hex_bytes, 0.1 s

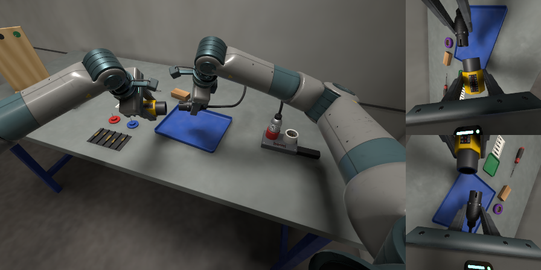R -31 427 581, -20 89 42, 4 -42 91, 40. L -177 414 546, 15 83 54, 5 54 -84, 54. Camera 1386, 0 70 71, 100 0 0

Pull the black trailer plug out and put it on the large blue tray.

8368718A089F7EB8A8C377F97FF801800800800A71
